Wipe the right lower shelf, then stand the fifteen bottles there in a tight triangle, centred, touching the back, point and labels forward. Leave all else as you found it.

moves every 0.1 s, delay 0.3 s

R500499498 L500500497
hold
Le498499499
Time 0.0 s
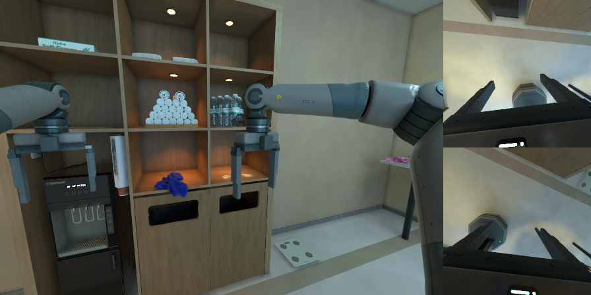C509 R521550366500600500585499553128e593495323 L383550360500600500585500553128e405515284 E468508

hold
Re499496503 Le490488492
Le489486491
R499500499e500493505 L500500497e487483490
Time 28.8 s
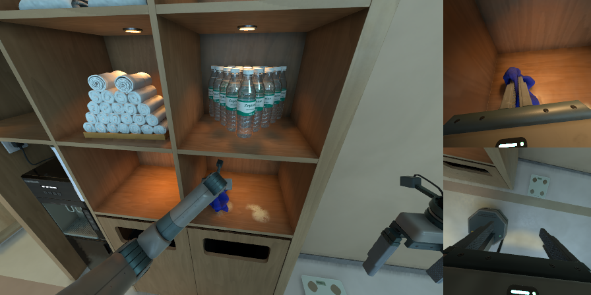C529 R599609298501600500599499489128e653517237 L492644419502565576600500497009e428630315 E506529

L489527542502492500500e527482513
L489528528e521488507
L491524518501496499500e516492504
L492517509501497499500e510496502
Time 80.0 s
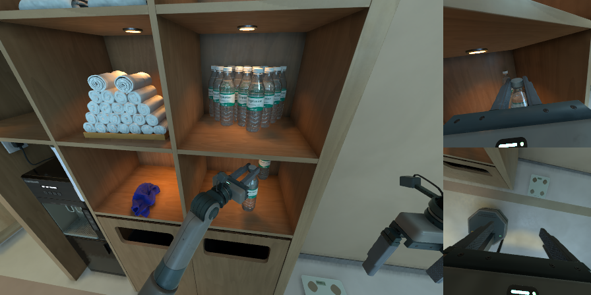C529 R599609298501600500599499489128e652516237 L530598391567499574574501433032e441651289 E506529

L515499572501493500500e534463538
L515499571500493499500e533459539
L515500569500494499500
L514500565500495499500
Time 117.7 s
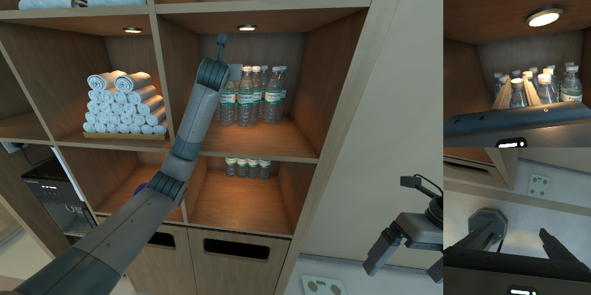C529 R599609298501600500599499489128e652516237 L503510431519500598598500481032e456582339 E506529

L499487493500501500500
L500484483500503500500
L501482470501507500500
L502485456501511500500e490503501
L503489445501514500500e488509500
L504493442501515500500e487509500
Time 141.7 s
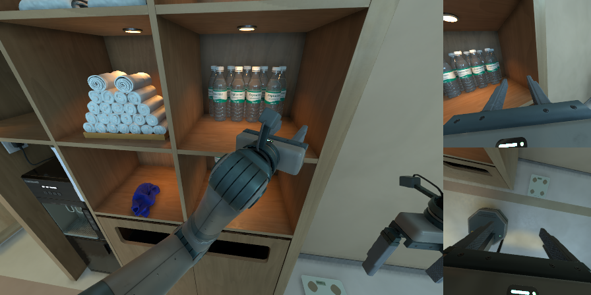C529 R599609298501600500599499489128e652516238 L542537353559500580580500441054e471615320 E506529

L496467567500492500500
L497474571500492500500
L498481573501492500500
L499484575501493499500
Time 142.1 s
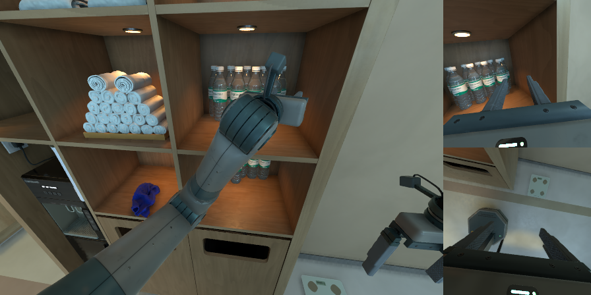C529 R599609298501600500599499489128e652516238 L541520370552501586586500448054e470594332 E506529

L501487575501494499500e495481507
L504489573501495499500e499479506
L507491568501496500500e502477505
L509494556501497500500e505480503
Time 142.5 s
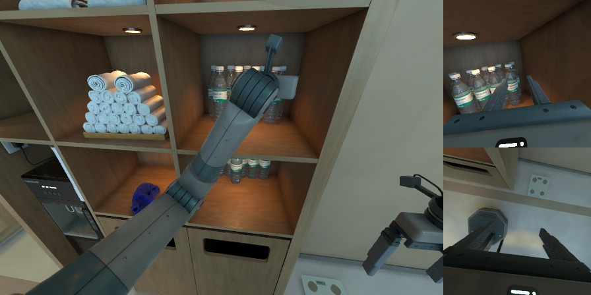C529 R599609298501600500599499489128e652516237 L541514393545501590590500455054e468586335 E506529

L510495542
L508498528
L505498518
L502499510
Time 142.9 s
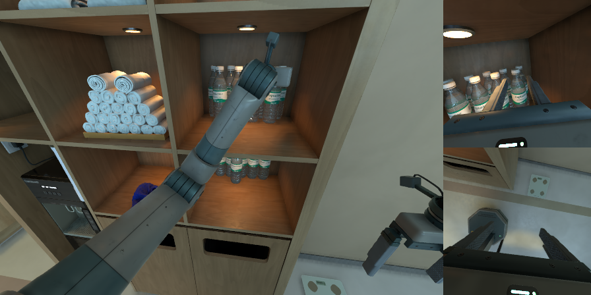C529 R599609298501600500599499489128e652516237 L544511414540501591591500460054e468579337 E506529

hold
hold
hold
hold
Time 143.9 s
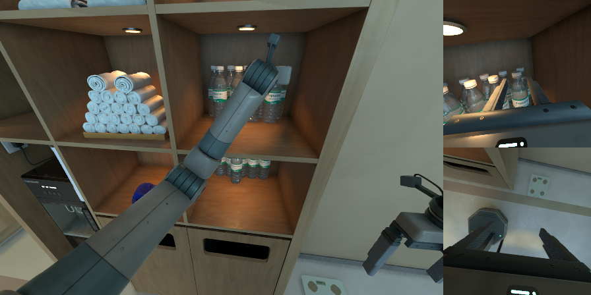C529 R599609298501600500599499489128e652516237 L546511421540500592592500460054e469575337 E506529

R499479499e499480502 Le498497497
R499476499e499477502 Le497496496
R499474499e499474502 Le497495496
R499472499e500473502 Le497494495
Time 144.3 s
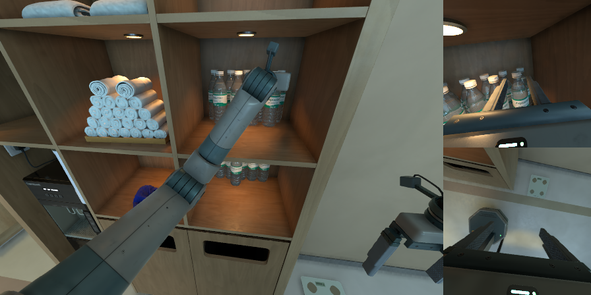C529 R598610298501600500599499489128e652517237 L546516421540500592592500460054e469580336 E506529

R499471499e500472502 Le497494494
R499470499e500471502 Le497493494
R499470499e500471502 Le497493494
R498470499e499471502 Le497493494
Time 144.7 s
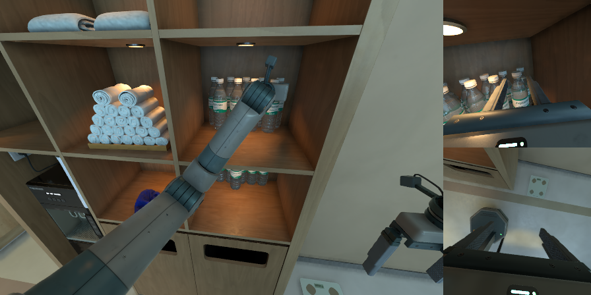C529 R599609298501600500599499489128e652517237 L546524421540500592592500460054e468586335 E506529

R498472499e499473502 Le497493494
R498473499e500474502 Le497493494
R499476498e500476502 Le497492494
R499479498e500479502 Le498493494
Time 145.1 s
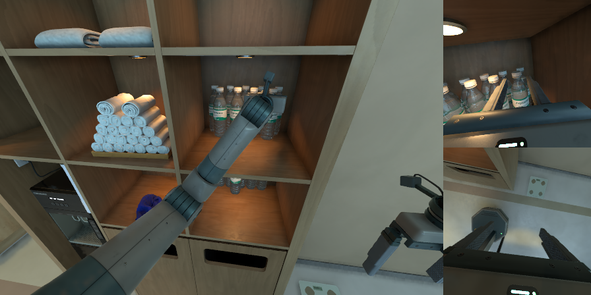C529 R598609298501600500599499489128e652517237 L546533421540500592592500460054e466594333 E506529

R499482498e500483502 Le498493496
R499486499e500487502 L499499499
R499489499e500490501 L498498499
Re499494502
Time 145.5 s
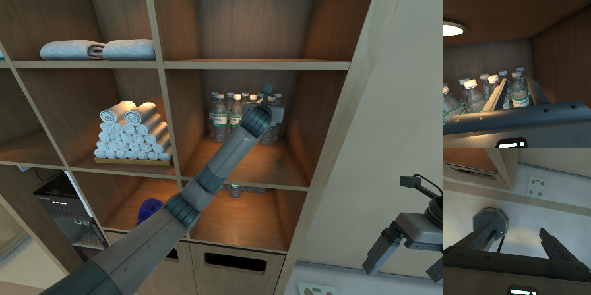C529 R599610298501600500599499489128e652517237 L546540421540500592592500460054e465599331 E506529

hold
hold
hold
L501497504
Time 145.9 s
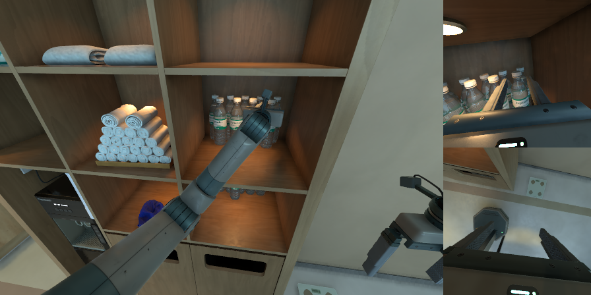C529 R599610298501600500599499489128e652516237 L546543421540500592592500460054e464601330 E506529

L504497510
L509496521
L512495529
L513495533
L512497531
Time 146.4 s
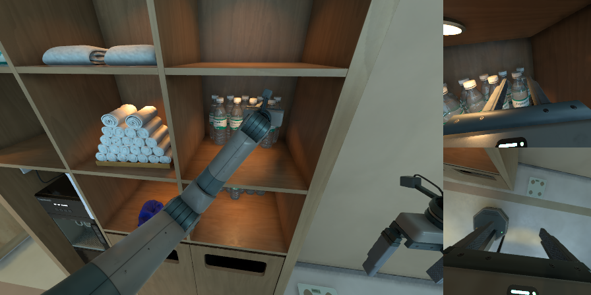C529 R599609298501600500599499489128e652516237 L547543423540500592592500460054e465599331 E506529

L510497525
L506498518
L504498511
L502498507
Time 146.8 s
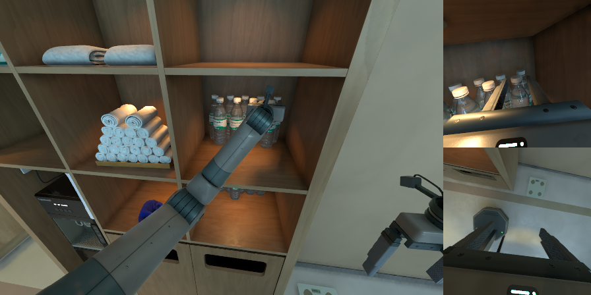C529 R599609298501600500599499489128e652516237 L551542432540500592592500460054e468594332 E506529

hold
L499498501
hold
L498499499500500500472
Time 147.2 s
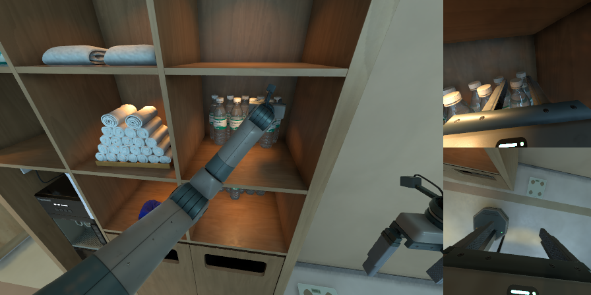C529 R598609298501600500599499489128e652516237 L554542438540500592592500460054e471590332 E506529

hold
hold
hold
L498498498
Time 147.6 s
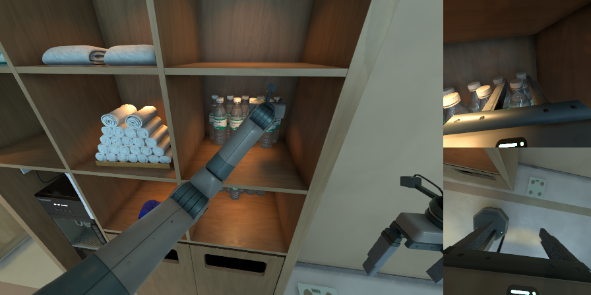C529 R598609298501600500599499489128e652516237 L554542438540500592592500460049e471589333 E506529

L498493497500500500492
L498487493
L496484484
L495482471
L493486457501501500500e493513498
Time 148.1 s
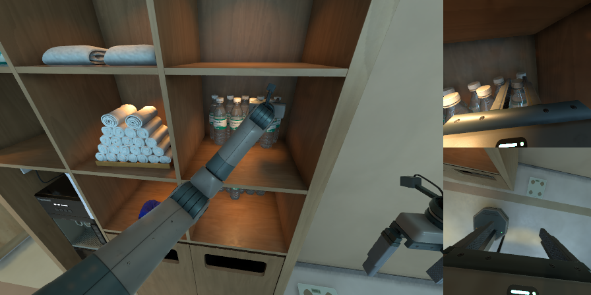C529 R598609298501600500599499489128e652516237 L554542438540501592592500460032e471589332 E506529

L492490446501502500500e490520496
L492492443501503499500
L493495445501504499500
L494496456
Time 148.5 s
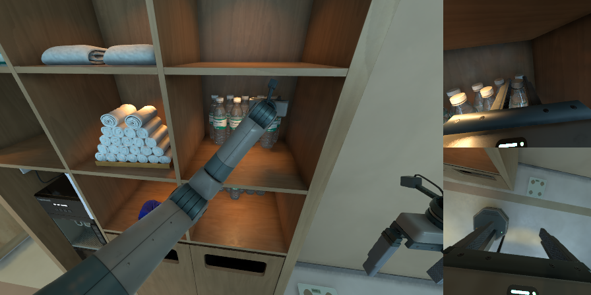C529 R598609297501600500599499489128e652516236 L552538429540501591591500460032e470591332 E506529

L495497468501502500500
L496496480
L497497490500501500500
L498497495
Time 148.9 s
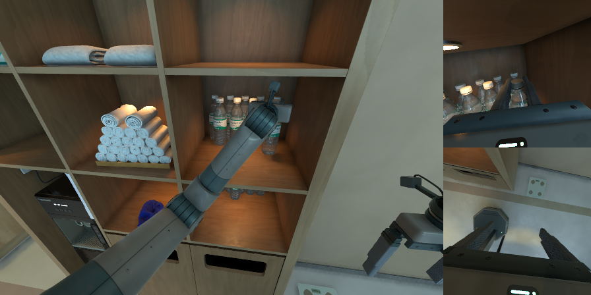C529 R599609298501600500599499489128e652516237 L551537412544500590590500456032e467599330 E506529

hold
hold
L497497490501500499500
L496497479
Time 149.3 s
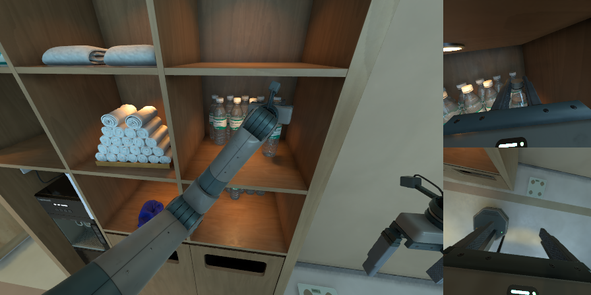C529 R598610298501600500599499489128e652516237 L550537410545501590590500455032e467599330 E506529

L494497462
L491496447501501500500e499513494
L489496435500504500500
L487495429500507500500
L486494426500510499500
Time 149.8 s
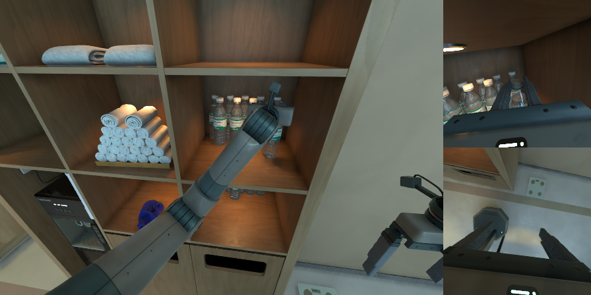C529 R598610297501600500599499489128e652516237 L550537405545500589589500455032e467601329 E506529

L485494425500513499500
L484494424501515499500e489511497
L484496423501516500500
L484504426501517500500
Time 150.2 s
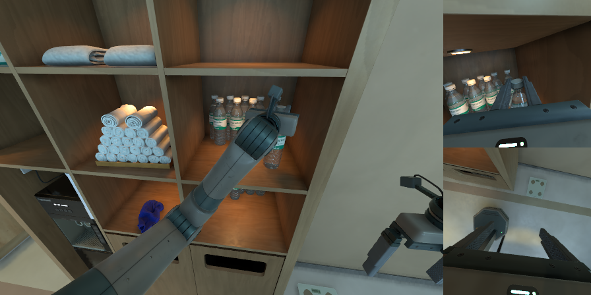C529 R598609298501600500599499489128e652516237 L546536382551501586586499449032e465607327 E506529

L485515431500518500500
L487533445500518500500
L490550461500517500500
L492563479501515500500
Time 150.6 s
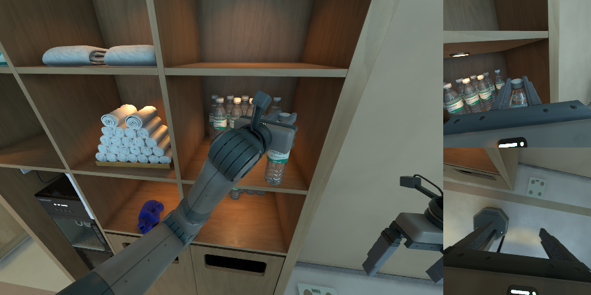C529 R599610298501600500599499489128e652516237 L542536361564500577577500436032e463610326 E506529

L494570491500513500500
L495573498500511500500
L496574501500509500500
L496574501
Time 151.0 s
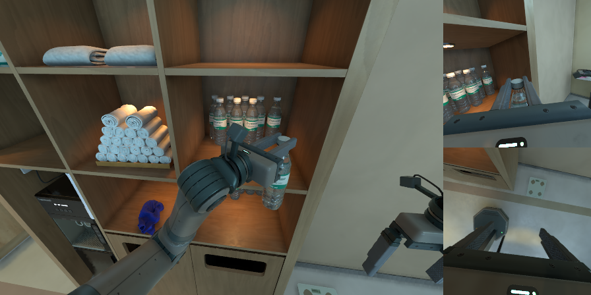C529 R599610298501600500599499489128e652516237 L538549347577500564564500423032e452624319 E506529

L495573501500504499500
L494573500500501499500
L492573500500498500500
L490573500500495500500
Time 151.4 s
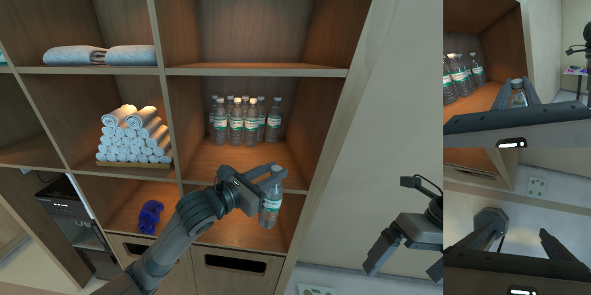C529 R599610298501600500599499489128e652516237 L538573348583500556556500417032e433641304 E506529

L490573502500491500500
L490570510500488500500
L490566521501486500500
L492557537501485500500
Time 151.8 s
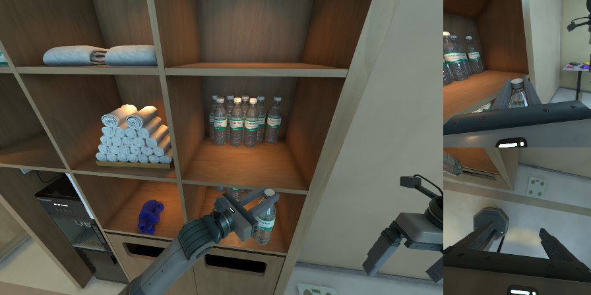C529 R599610298501600500599499489128e653516237 L536600349582500557557499418032e420655280 E506529

L494547551501485500500
L496533563501486500500
L498522570501487500500
L499512573501488499500
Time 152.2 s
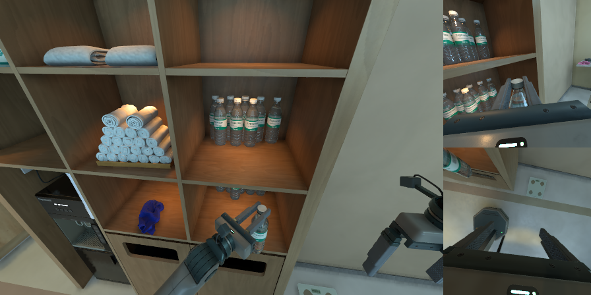C529 R599610298501600500599499489128e652516238 L533619355574500567567500426032e423660266 E506529

L500506575501488499500
L500503575501489499500
L501502575500489500500
L501502575500489500500
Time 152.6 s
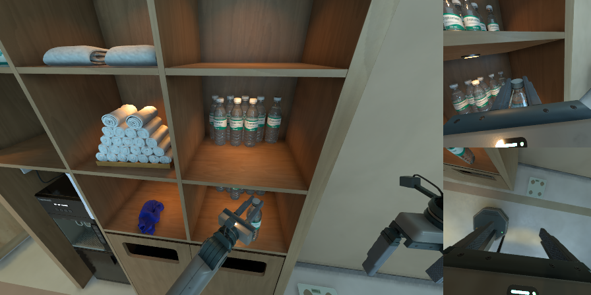C529 R599610298501600500599499489128e652516237 L533629379562499578578501438032e437660269 E506529

L501501575501489499500
L501501574501490499500
L501501572501491499500
L501502567
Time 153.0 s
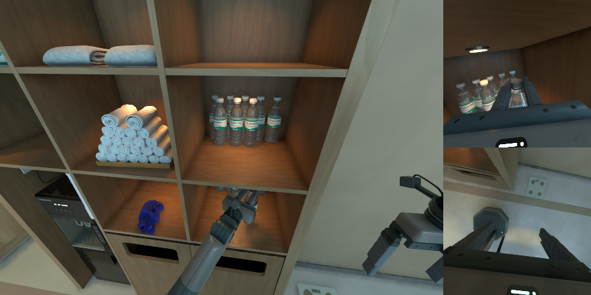C529 R599610298501600500599499489128e652516237 L533631400554498584584501446032e448656278 E506529

L501502561500496500500
L500501551
L499499542
L499498531500499499500
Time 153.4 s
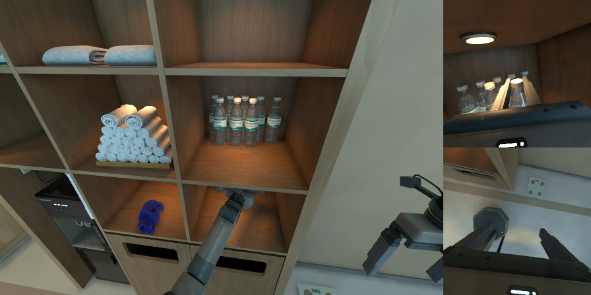C529 R599610298501600500599499489128e652516237 L534634426545497589589501455032e463644293 E506529

L499498522
L499500512
L499502504
hold
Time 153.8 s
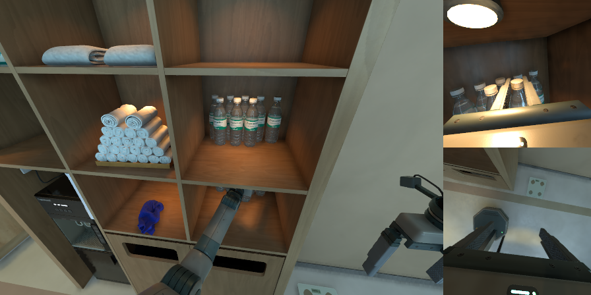C529 R599610298501600500599499489128e652516237 L535636438544497590590501456032e466637301 E506529

hold
hold
hold
hold
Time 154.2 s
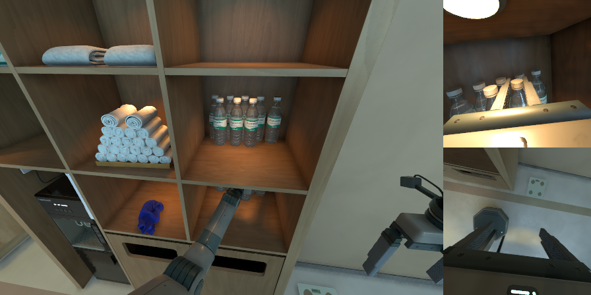C529 R599610298501600500599499489128e652516237 L535637441544498590590500456032e468634304 E506529

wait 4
L498497499501500500514
hold
hold
hold
L496500495
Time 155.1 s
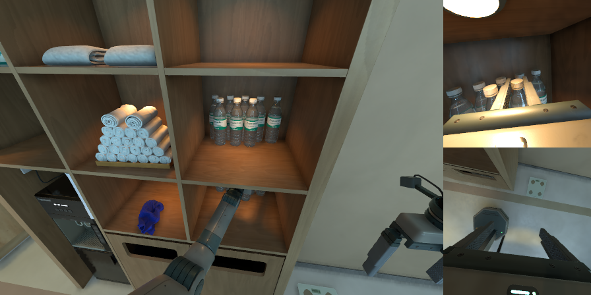C529 R599610298501600500599499489128e652516237 L535636442544497590590500456046e468634304 E506529

L493499487499500500500
L488498473498500500507
L484497457498501500500
L485495442498502500500
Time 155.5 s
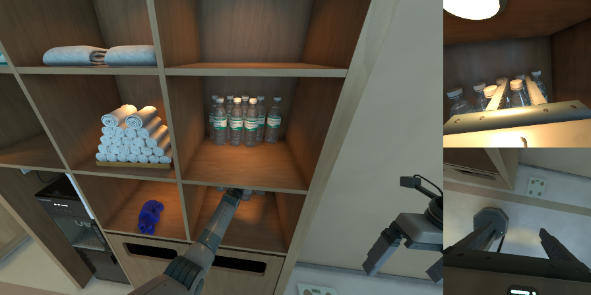C529 R599610298501600500599499489128e652516237 L535636442544497590590501456046e468634304 E506529

L491493431499503500500
L498492425499504500500e476535450
L502492423500504500500e479531449
L504491422501504500500
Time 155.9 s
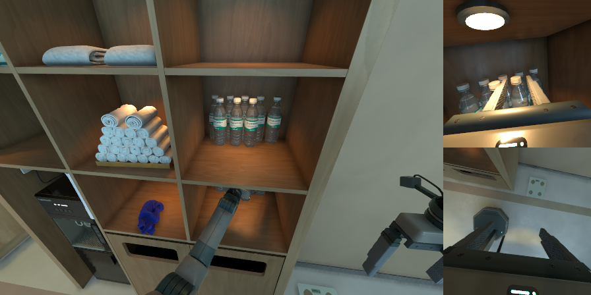C529 R599610298501600500599499489128e652516237 L531636431544500590590500456053e460644295 E506529

L504491422501504500500
L504491422501504500500
L503491423500505500500
L504491423500505500500
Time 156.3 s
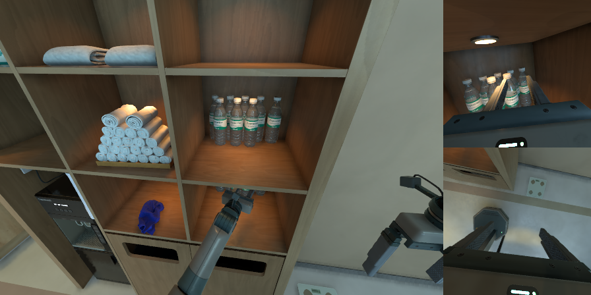C529 R599610298501600500599499489128e652516237 L531634407547501588588500453053e453655279 E506529

L504489423501505500500
L506483425501505499500
L508474428501505499500
L511462436501506499500
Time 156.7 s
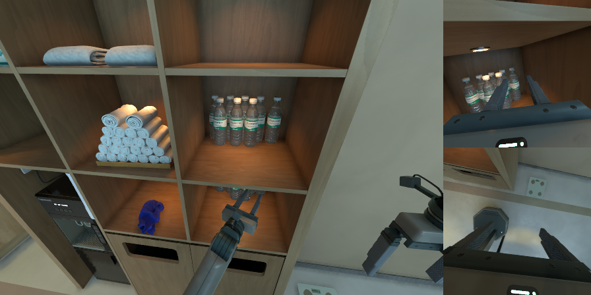C529 R599610298501600500599499489128e652516238 L532632383552501586586500448053e449661262 E506529

L513449448500506500500
L515438462500506500500
L516431476500506500500
L515427487501505500500e524488553
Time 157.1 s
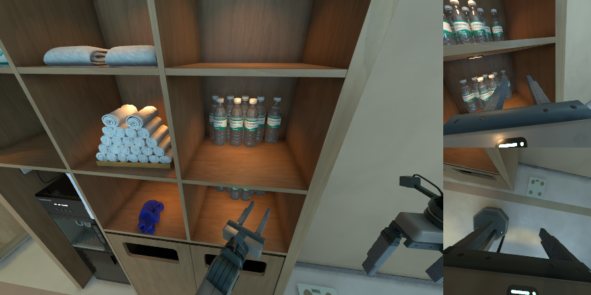C529 R599610298501600500599499489128e652516238 L534625360556500583583500444053e447664247 E506529

L513425494501504500500e517481575
L507423498e515474586
L501423501500500500500e515466590
L494423505500497500500e525460581
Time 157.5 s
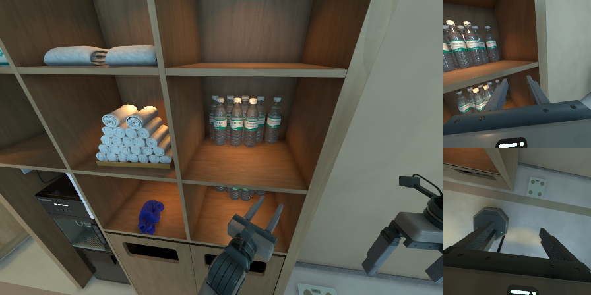C529 R599610298501600500599499489128e652516238 L539605351561501579579500439053e453662254 E506529

L488424509500494500500e535457569
L483429518500492500500e535454561
L481435530500491500500e521449566
L480443544500490500500e509449563
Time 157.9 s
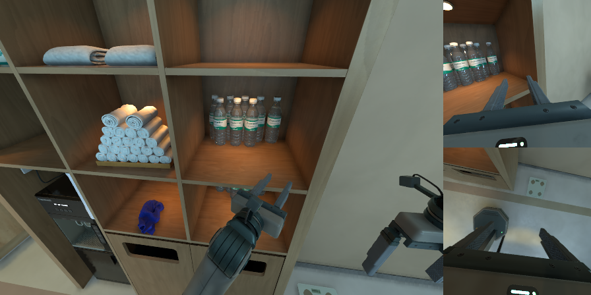C529 R599609298501600500599499489128e652516238 L541581351562500579579500438053e459653280 E506529

L481452556500490499500e502454555
L483462564500490499500
L485471568500491499500
L488477571500492500500
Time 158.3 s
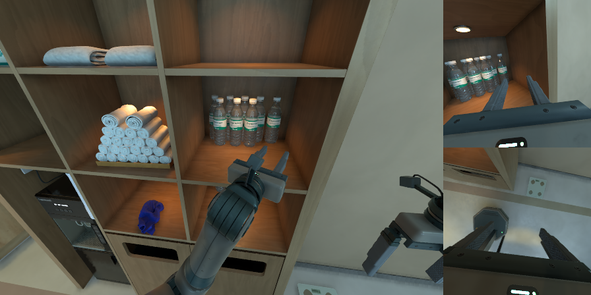C529 R599610298501600500599499489128e652516238 L536560360554501584584500446053e467637301 E506529

L489483573501492500500
L490487574501492500500
L490489575501492500500
L490490573501493500500e495473522
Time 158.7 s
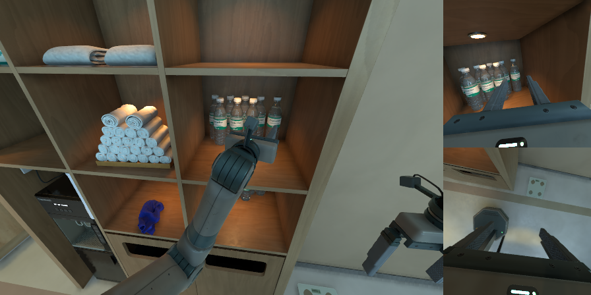C529 R599609298501600500599499489128e652516237 L532549381545501589589500455053e467625313 E506529

L490491569500493500500e496472521
L491493558500494500500
L493494544
L495496530501497500500
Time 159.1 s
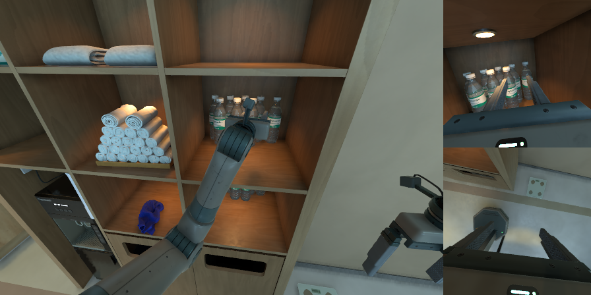C529 R599609298501600500599499489128e652516237 L530545405538500593593500462053e466617321 E506529

L496497519
L497499511
hold
hold
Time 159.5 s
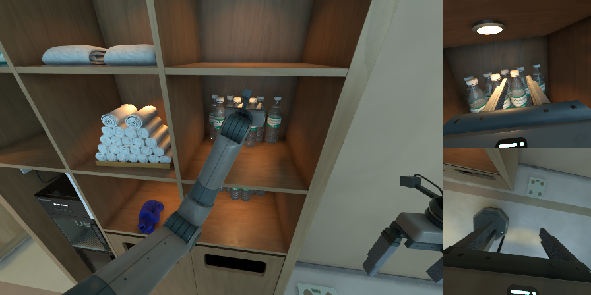C529 R599609298501600500599499489128e652516237 L528543422532501595595500468053e465609326 E506529

L499499499
hold
hold
hold
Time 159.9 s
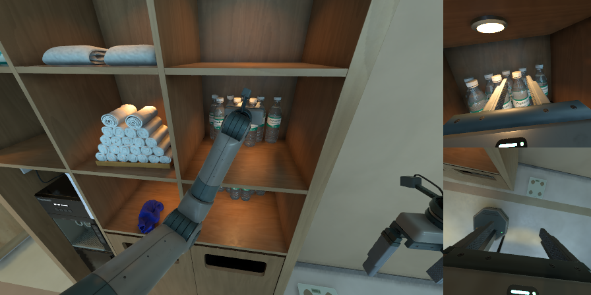C529 R599609298501600500599499489128e652516237 L527543425532500595595500468053e465609326 E506529

hold
hold
L499500498
hold
hold
L498499499
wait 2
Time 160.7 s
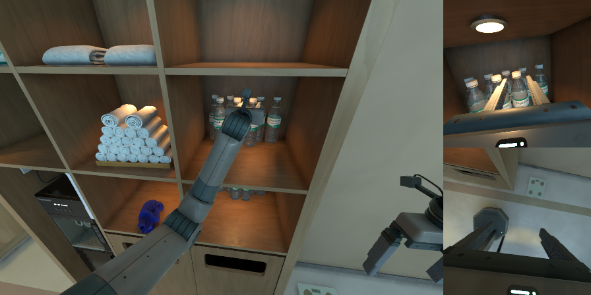C529 R599609298501600500599499489128e652516237 L528543424532500595595500468053e465609326 E506529

L500498504
L502497511
L506496522
L509496530
L510497534
L509498532
